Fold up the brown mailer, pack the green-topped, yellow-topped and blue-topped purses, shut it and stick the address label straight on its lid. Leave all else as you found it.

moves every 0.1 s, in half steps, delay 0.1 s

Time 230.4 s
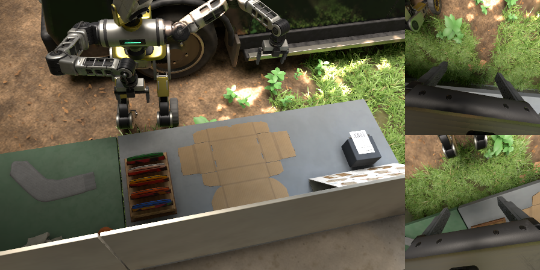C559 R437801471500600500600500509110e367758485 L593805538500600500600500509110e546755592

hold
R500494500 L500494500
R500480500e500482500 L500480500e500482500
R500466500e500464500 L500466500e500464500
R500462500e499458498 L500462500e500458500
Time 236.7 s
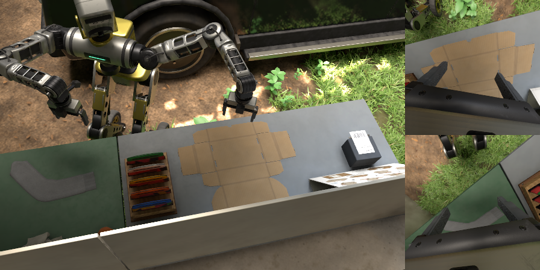C559 R379793440500600500597500476110e318750476 L549797452500600500597500476110e522747519

hold
hold
B500500501
B500500509
B500500521
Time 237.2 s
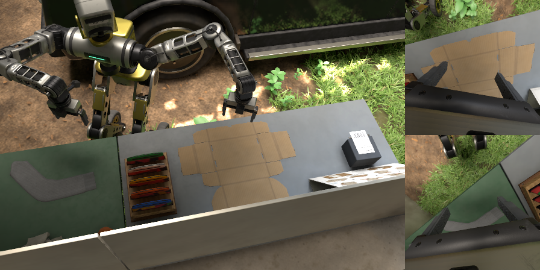C559 R380793440500600500597500476110e318750476 L549797453500600500597500476110e522747519

L501500502 B500500535
R503500500 B500500547
L503500503 B500500558
B500500566
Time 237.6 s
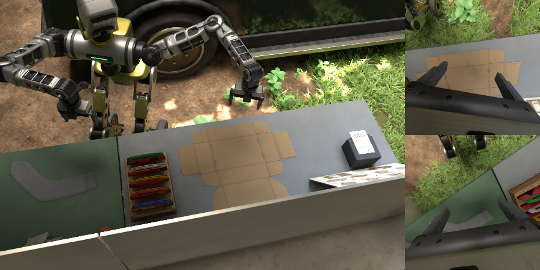C559 R394793438500600500599500490110e328750465 L560797475500600500599500490110e523747537

B500500571
B500500574
B500500575
B500500573
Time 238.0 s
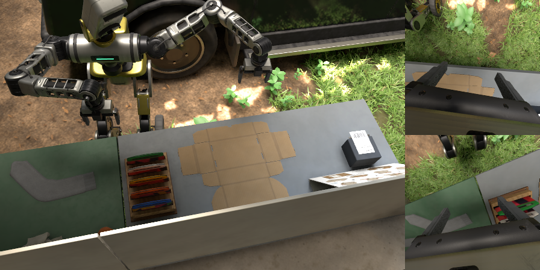C559 R414793438500600500600500509110e341750453 L569797506500600500600500509110e522747556

B500500569
B500500562
B500500553
B500500542
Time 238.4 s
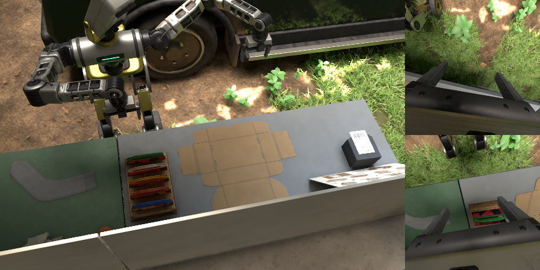C559 R435793443500600500595500531110e364750441 L573797543500600500595500531110e514747585

L499500498 B500500530
B500500517
R499500498 L500500497 B501500509
L500500497 B503500513
